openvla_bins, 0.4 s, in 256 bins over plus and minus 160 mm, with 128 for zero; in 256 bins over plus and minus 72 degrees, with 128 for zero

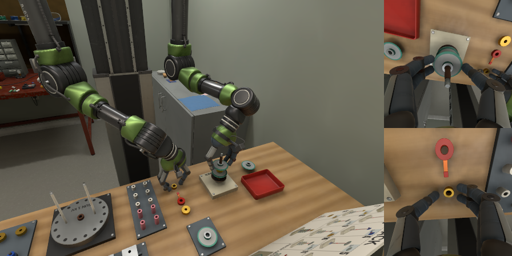R -66 209 707, -2 86 51, -91 20 -37, 33, tips 0 -25 145, 12 25 147, -12 24 146. L 102 126 680, -3 86 51, -87 23 -44, 52, tips 0 35 145, 12 -33 147, -12 -34 146. Base. Camera 561, 3 -86 -51

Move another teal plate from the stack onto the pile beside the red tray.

147 83 104 128 128 128 69 128 128 128 128 128 128 128 128 128 140 81 109 129 126 127 73 128 128 128 128 129 128 128 130 128 128 128 128
